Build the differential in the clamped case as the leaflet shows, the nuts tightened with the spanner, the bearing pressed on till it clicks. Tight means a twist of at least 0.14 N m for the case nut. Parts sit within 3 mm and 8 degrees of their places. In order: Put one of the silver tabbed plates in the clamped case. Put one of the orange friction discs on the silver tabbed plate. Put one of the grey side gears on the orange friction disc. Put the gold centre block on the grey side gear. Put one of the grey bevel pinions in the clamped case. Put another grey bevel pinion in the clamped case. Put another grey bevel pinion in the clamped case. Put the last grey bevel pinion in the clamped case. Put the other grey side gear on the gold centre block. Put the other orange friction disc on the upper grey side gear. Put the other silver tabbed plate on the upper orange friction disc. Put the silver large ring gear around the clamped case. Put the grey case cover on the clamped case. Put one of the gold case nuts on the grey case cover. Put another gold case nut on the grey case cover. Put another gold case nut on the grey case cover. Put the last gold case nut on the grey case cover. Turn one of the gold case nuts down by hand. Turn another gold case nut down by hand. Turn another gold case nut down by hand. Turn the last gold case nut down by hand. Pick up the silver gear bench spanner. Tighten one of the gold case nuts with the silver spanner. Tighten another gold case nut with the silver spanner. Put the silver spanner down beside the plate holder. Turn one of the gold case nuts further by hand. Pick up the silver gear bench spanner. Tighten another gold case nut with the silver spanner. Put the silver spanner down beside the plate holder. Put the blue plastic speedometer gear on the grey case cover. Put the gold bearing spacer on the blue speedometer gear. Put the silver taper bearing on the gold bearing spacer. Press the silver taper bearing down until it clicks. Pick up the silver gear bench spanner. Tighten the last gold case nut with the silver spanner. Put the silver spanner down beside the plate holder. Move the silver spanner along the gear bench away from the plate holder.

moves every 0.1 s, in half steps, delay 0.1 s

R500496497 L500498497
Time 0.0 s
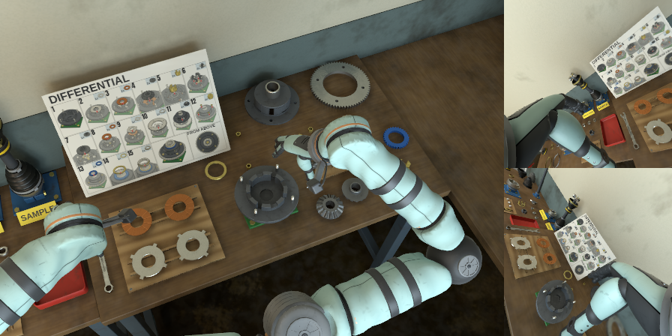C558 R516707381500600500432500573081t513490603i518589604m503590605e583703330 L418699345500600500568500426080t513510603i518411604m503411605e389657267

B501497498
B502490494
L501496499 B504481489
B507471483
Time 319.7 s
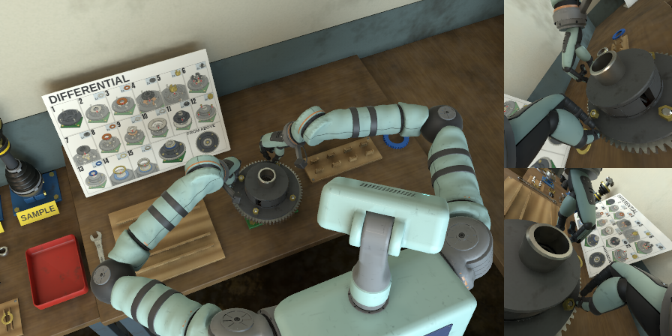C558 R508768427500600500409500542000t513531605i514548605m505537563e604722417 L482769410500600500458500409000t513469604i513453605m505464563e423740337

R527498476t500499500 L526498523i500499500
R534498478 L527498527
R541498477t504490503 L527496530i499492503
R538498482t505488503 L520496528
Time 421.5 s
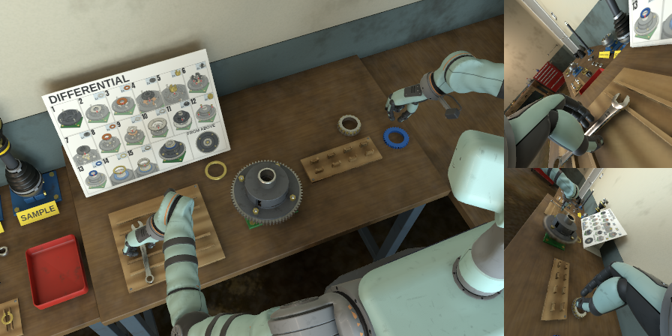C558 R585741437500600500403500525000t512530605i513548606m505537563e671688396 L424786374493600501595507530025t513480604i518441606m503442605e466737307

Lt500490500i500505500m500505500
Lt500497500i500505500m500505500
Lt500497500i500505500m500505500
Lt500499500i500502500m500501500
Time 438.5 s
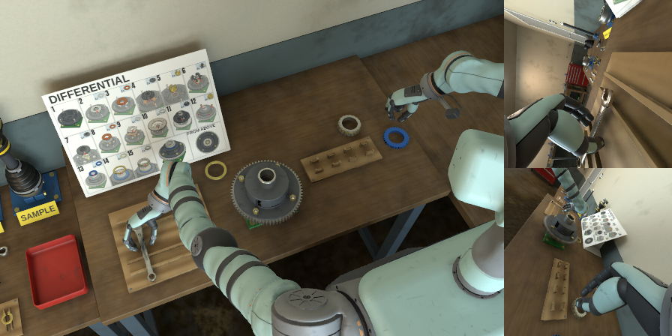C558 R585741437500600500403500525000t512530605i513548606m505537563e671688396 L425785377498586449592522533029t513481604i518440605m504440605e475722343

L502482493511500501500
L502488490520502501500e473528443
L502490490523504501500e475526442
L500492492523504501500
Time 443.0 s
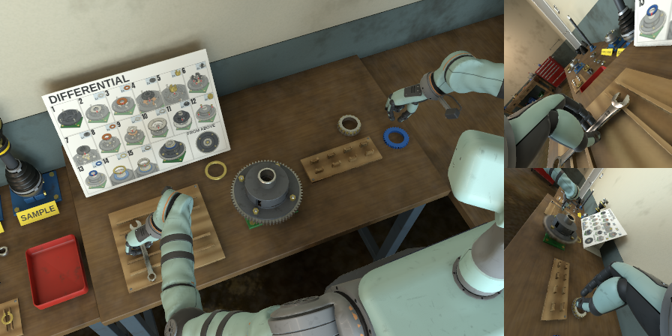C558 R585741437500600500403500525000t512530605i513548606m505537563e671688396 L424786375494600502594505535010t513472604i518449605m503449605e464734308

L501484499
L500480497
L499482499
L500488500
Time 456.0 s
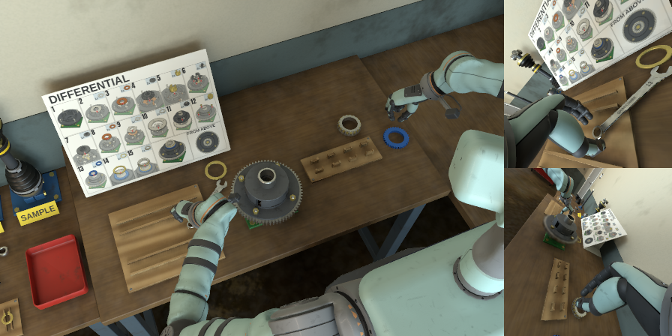C558 R585741437500600500403500525000t512530605i513548606m505537563e671688396 L455784390497600501585503447036t513485604i517436605m503436605e462734303

L500510497
hold
hold
hold
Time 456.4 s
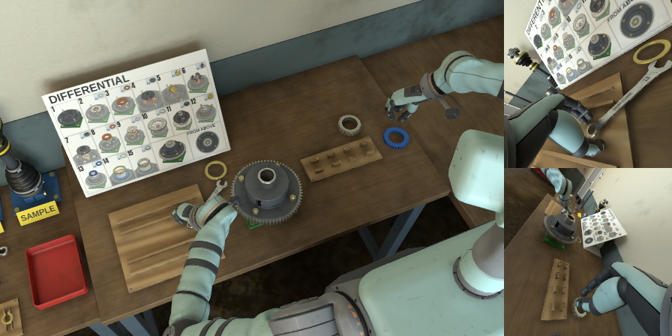C558 R585741437500600500403500525000t512530605i513548606m505537563e671688396 L455786390497600502585503447036t513485604i517436605m503436605e462734303

Lt500494500i500505500m500506500
Lt500489500i500510500m500511500
Lt500497500i500501500m500501500
Lt500493498i500503499m500501499
Lt500497500i500503500m500504500
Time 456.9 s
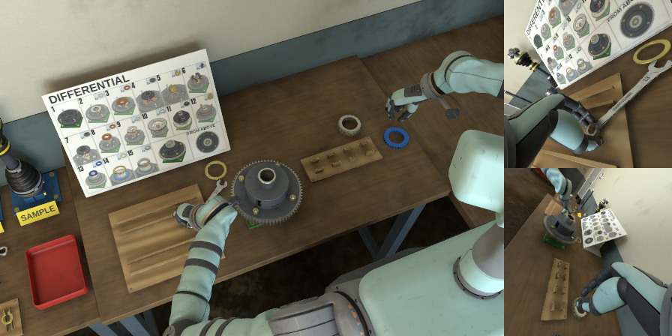C558 R585741437500600500403500525000t512530605i513548606m505537563e671688396 L454786390497600502585503447024t513478604i517441605m503442605e462734303

Li500503500m500505500
Lt500498501i500503501m500504500
Lt500501500i501500500m500501500
Lt500496498i500502499m500502499
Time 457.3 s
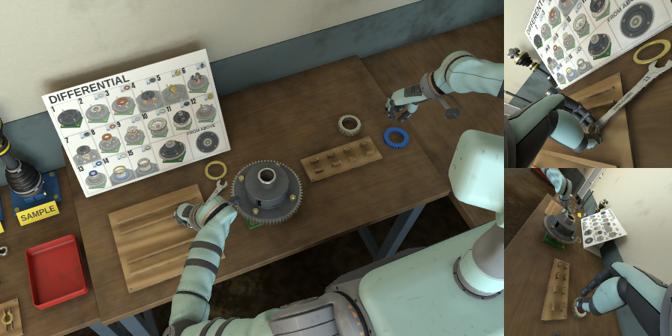C558 R585741437500600500403500525000t512530605i513548606m505537563e671688396 L454786390497600502585503447017t513475605i517445605m503446605e462734303

Lt500498499i500501499m500501499
Lt500497500i500502500m500502500
Lm500502500
hold
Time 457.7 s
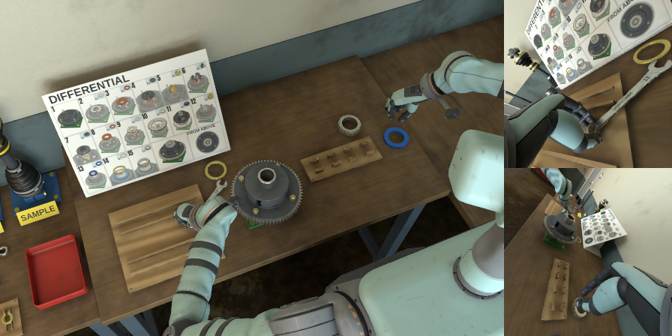C558 R585741437500600500403500525000t512530605i513548606m505537563e671688396 L454786390497600502585503447016t513475604i518446605m503446605e462734303

Lt500496499m500503499
Lt500495499i500503499
L496498496500502500500
L488498492500506500500
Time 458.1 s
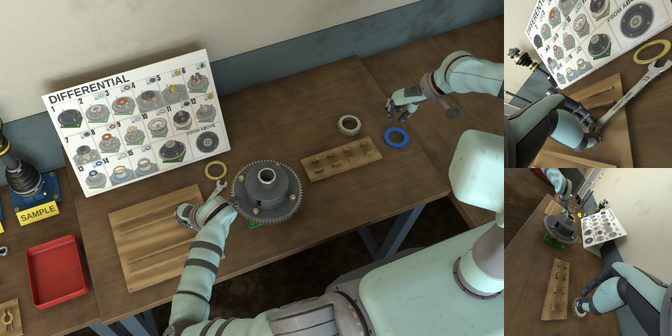C558 R585741437500600500403500525000t512530605i513548606m505537563e671688396 L454786390497600502585503447015t513474604i518446605m503447605e462734303

L481496488501510499500
L478496485501512499500
L477498483500514500500
L475498484500514500500
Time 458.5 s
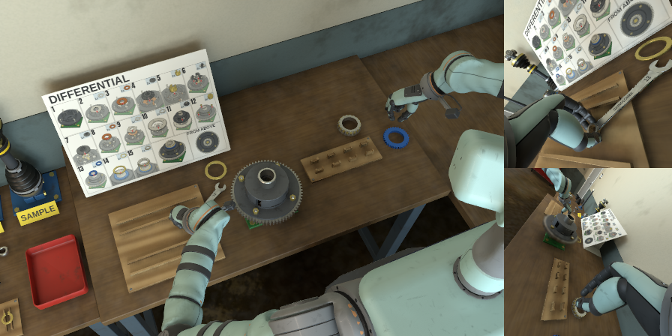C558 R585741437500600500403500525000t512530605i513548606m505537563e671688396 L450786388498600502580503440015t513474605i518447605m503447605e458730298

L475496484500512500500e478476485
L475496484500510500500t500494498e480476486
L477496486500510500500e482478486
L477498486500510500500m500503499
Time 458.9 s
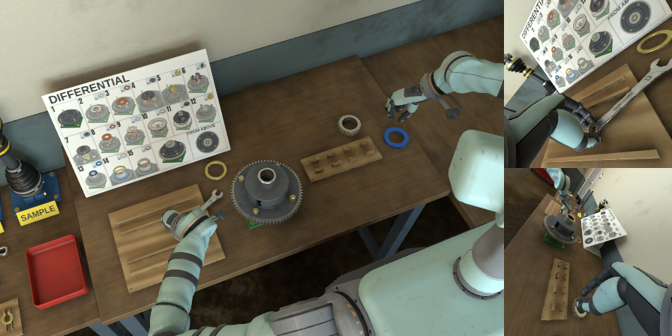C558 R585741437500600500403500525000t512530605i513548606m505537563e671688396 L445786385498600502574503433014t513474604i518446605m503447605e454725295

L475498487500510500500
L474496486500510500500
L477496486500508500500i499504499
L479496489501506501500
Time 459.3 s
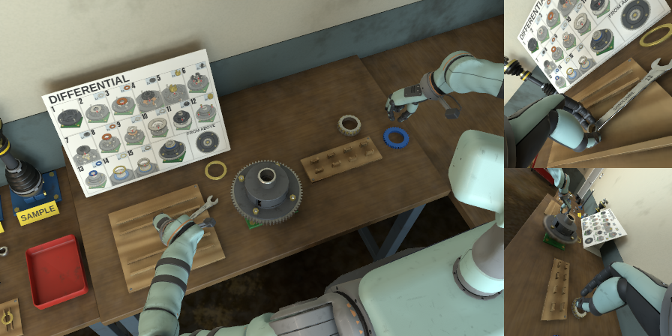C558 R585741437500600500403500525000t512530605i513548606m505537563e671688396 L439786382498600502569503428014t513474604i518446605m503447605e451721292

L485496492501506501500
hold
hold
hold
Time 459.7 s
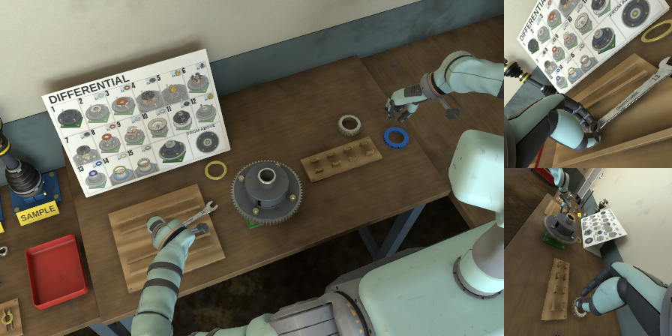C558 R585741437500600500403500525000t512530605i513548606m505537563e671688396 L437786381497600503567504426012t513473604i517446605m503450604e450720291

Lt500497500i500502500
Lt500501500i500501500
Li500499500m500499500
Lt500502500i500498500m500498500
Lt500502500i500497500m500497500
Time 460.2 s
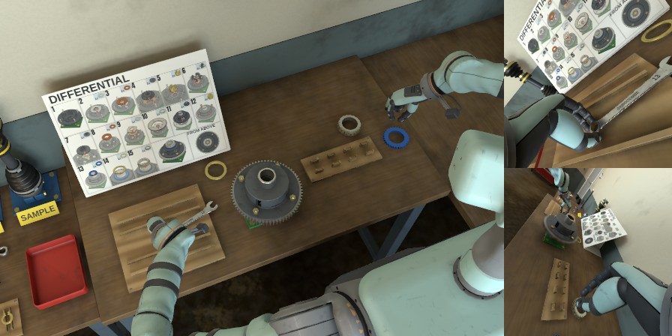C558 R585741437500600500403500525000t512530605i513548606m505537563e671688396 L437786381497600503567504426015t513475604i518445605m503449604e450720291

Lt500503500i500497500m500496500
Lt500504500m500494501
Lm500495501
Lt500503500m500496500
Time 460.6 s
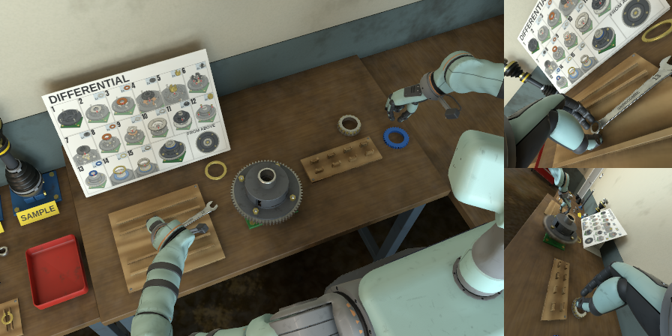C558 R585741437500600500403500525000t512530605i513548606m505537563e671688396 L437786381497600503567504426022t513478604i518442605m503444605e450720291

Lm500498500
hold
hold
L500488497
L501478499
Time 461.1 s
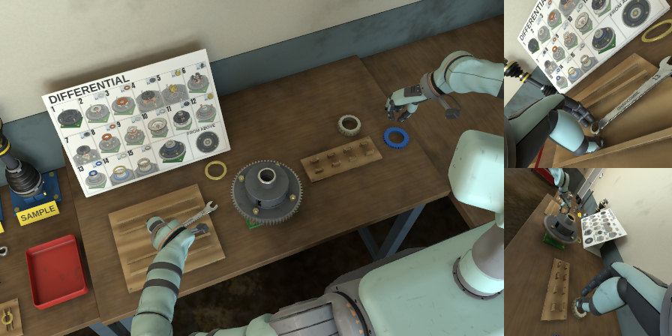C558 R585741437500600500403500525000t512530605i513548606m505537563e671688396 L437786381497600503567504426026t513480604i518441605m503441605e450720291

L508472503
L515470511
L524472518
L528472523
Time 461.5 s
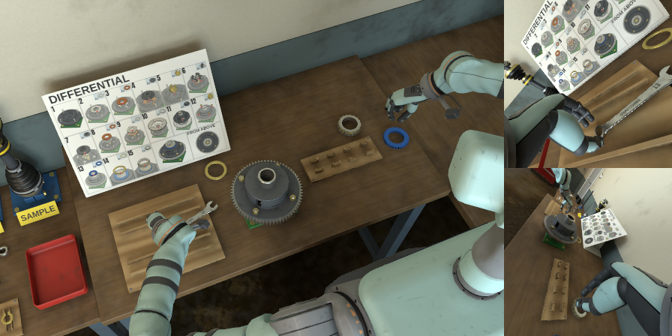C558 R585741437500600500403500525000t512530605i513548606m505537563e671688396 L439781383497600503567504426026t513480604i518441605m503441605e449719292

L528472523
L527472521
L526478517
L520482514
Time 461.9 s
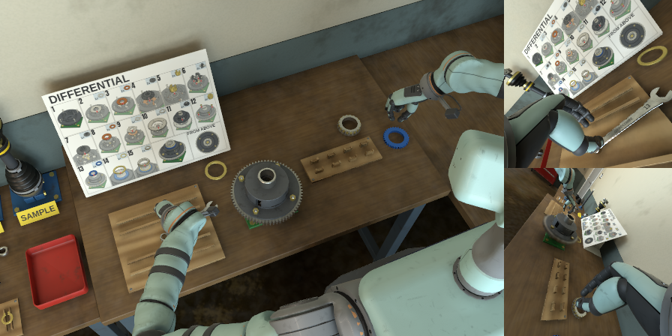C558 R585741437500600500403500525000t512530605i513548606m505537563e671688396 L445775388497600503567504426026t513480604i518441605m503441605e450720296

L511488506
hold
hold
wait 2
Lt500501500i500498500
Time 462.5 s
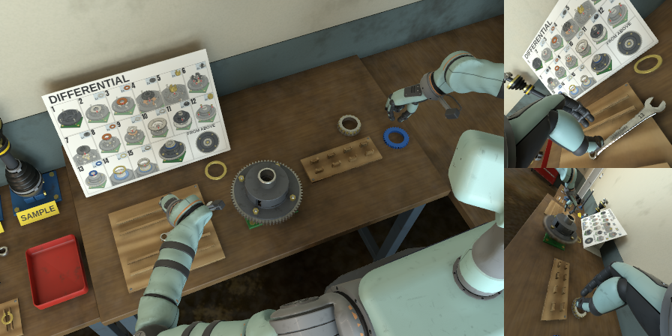C558 R585741437500600500403500525000t512530605i513548606m505537563e671688396 L447774389497600503567504426026t513480604i518441605m503441605e450720297

Lt499507502i499491502m500506497
Lt500518501i498480501m501518482
Lt500525500i496475499m502522466
Lt500523498i496480497m502514466
Lt500514497
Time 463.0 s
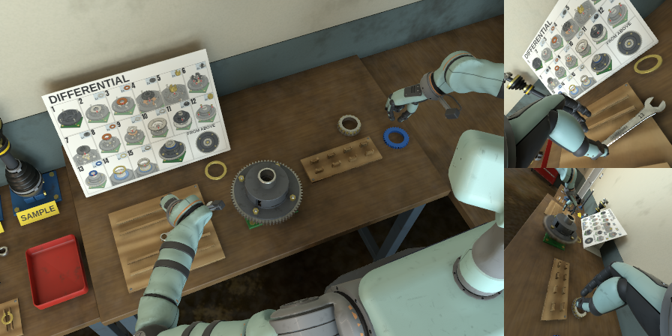C558 R585741437500600500403500525000t512530605i513548606m505537563e671688396 L447774389497600503567504426048t512501606i515418606m505462579e450720297

Lm500500490
hold
Lm500500497
hold
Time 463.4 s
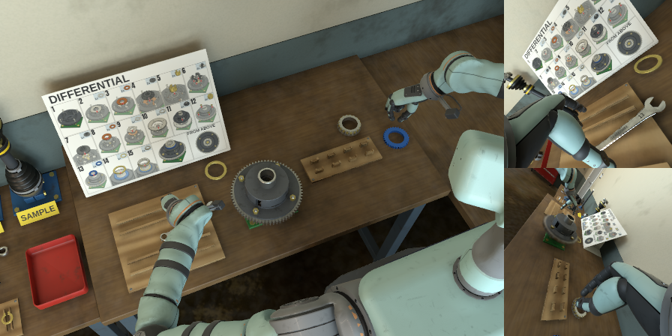C558 R585741437500600500403500525000t512530605i513548606m505537563e671688396 L447774389497600503567504426060t512510603i513412604m505464563e450720297

L503500500t500493501i500504501
L508506503501504499500t501488498i500508500
L516516509502508496500t500485491i500511494
L527530516503512495500t500487487i500513487e508510515
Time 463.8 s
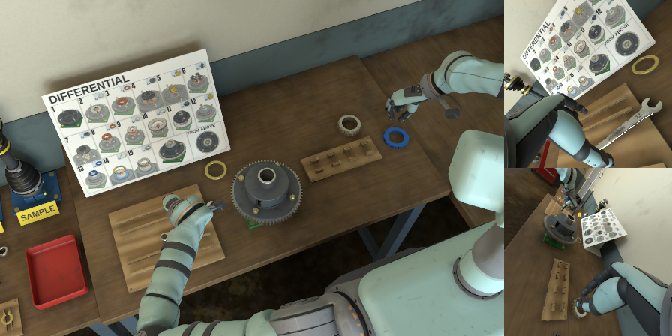C558 R585741437500600500403500525000t512530605i513548606m505537563e671688396 L449776390499600503565503424043t513498601i513421604m505464562e451721298

L533536519503516495500t500490490i500511488
L527528516503514495500t501489494i501510492
L519518510503508497500t501490498i501510498
Lt501494499i501510500
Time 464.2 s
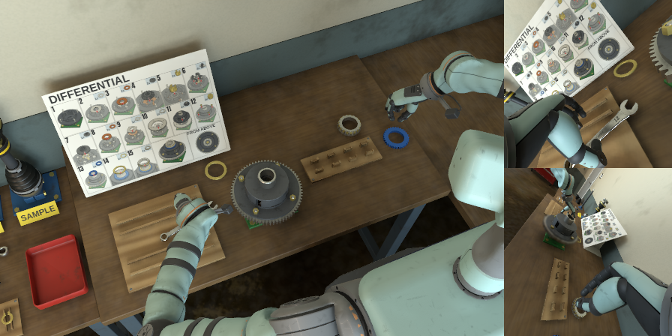C558 R585741437500600500403500525000t512530605i513548606m505537563e671688396 L455783394503600505557503418022t514485591i514436591m505464562e453724301

Li500505500
Li501504500
Li500502500
Lt500498500
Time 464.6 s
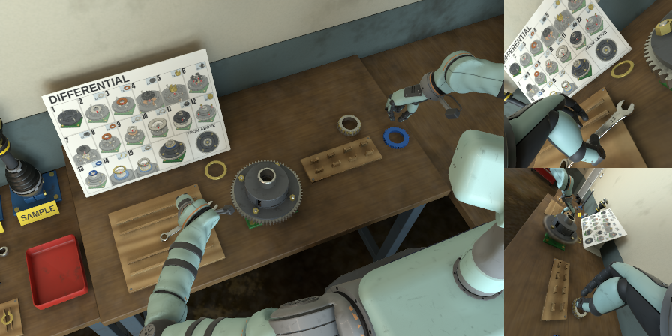C558 R585741437500600500403500525000t512530605i513548606m505537563e671688396 L455783394503600505557503418016t514482591i514443592m505464562e453724300

Lt500497500
Lt500498499i501503499m500500499
Lt500498500i500501500m500499500
L501500499i500502499m500499500
L501510499i500499500m500500501
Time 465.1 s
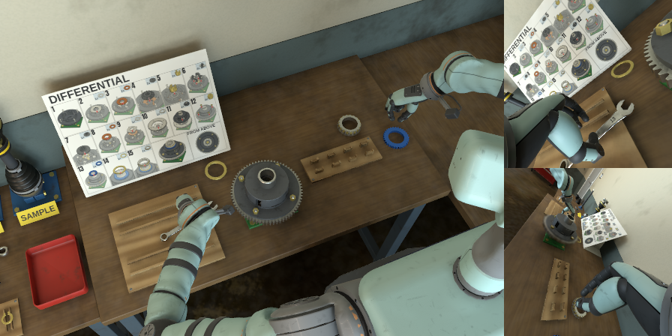C558 R585741437500600500403500525000t512530605i513548606m505537563e671688396 L455783394503600505557503418012t514479590i515444591m505463562e453724301

L501520499500502500500i500499500
L500524497
L500522497
L501518499
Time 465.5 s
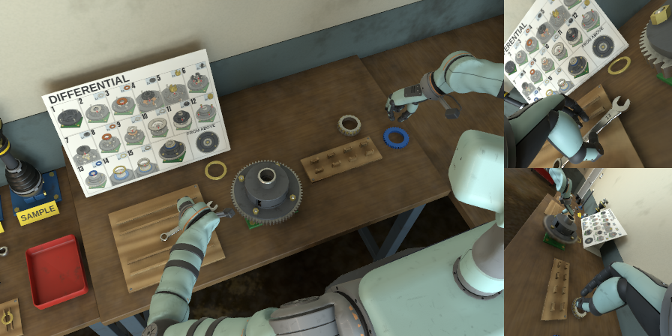C558 R585741437500600500403500525000t512530605i513548606m505537563e671688396 L455788394503600505557503418012t514478591i514444591m505463563e455726301

L501512499
L500508497
hold
hold
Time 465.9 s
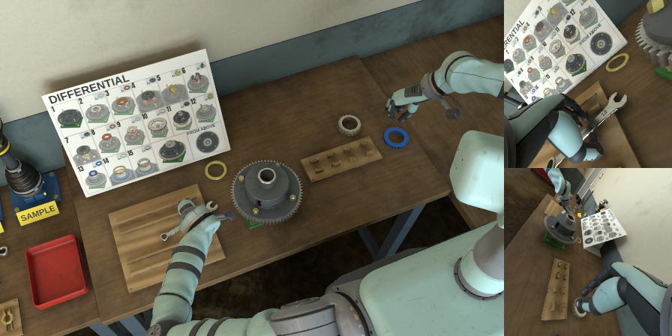C558 R585741437500600500403500525000t512530605i513548606m505537563e670688396 L455790394502600506556504418012t514478591i514444590m505463563e456727301

Lt500499500i500499502
Lt500495500i500503502
hold
Li500504501
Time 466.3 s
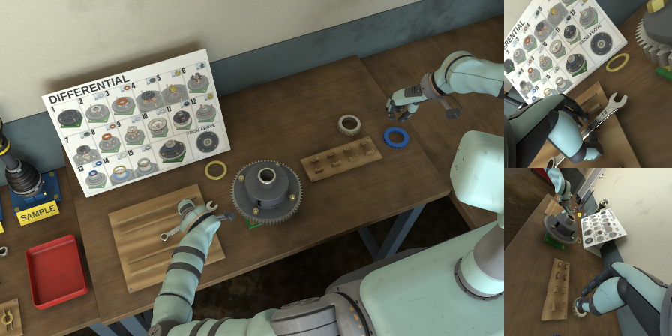C558 R585741437500600500403500525000t512530605i513548606m505537563e670688396 L455790394502600506557504418009t514476591i515445591m505463563e456727301

Li500504501
Lt500498500i500504501
Li500504500
Lt501498500i501505500
Lt501498500i501505500
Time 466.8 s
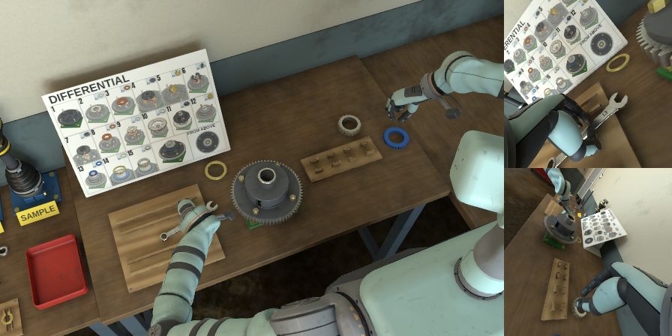C558 R585741437500600500403500525000t512530605i513548606m505537563e670688396 L455790395502600506557504418004t514472591i515448592m505463563e455727301

Lt500497500i501505500
Lt500497500i501506500
Lt500496499i501506499
Lt500500499i500503498
